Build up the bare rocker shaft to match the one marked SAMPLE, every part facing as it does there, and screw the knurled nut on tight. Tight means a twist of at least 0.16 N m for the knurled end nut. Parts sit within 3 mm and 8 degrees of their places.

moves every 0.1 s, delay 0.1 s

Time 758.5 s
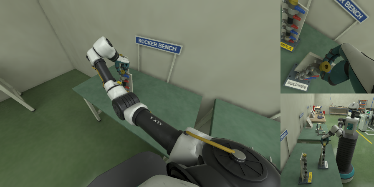C546 R471596395498600503576500565023t516527624i524566626m506566625r490543556l478542551e487579314 E474544

R499498497500522501500
R499498497500513500500
R499498497499506500500
hold
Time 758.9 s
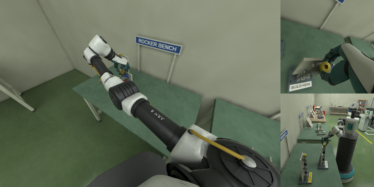C546 R471596395498600505591499541023t516527624i524566626m506566625r490543556l478542551e487570315 E474544

hold
R499498496500500500500
hold
hold
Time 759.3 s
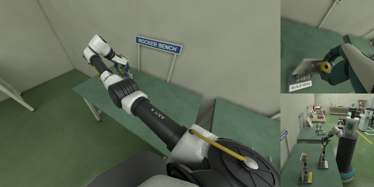C546 R471596395499600504592500539023t516527624i524566626m506566625r490543556l478542551e487569316 E474544

R499498497t501514496i499490497m500492497
Rt500505499i500497499m500497499
Rt500499500i500501500m500501500
Rt500497500i499503500m500503500
Rt500495500i499505500m500505500
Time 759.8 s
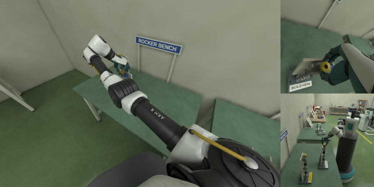C546 R471596395499600504592500539026t516526624i524567626m506567625r490543556l478542551e487569316 E474544

Rt499493500i499507500m500507500r500499502l500499504
R500499498t499495500i500506499m500506500r500498506l500499503
Ri500502499m500503500r500500505l501498506
R501499498500499500500r500499503l500499503
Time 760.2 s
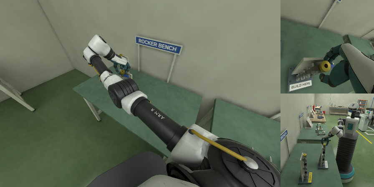C546 R470596395498600504592500539039t515520624i523575626m506574625r490541559l478541554e487569316 E474544

R500498498500495500500i500499500m500499500r500500502l500500503
R500498498500488500500r500500502l500500502
R500498498499479500500r500500502
R500499499499471499500r500500502
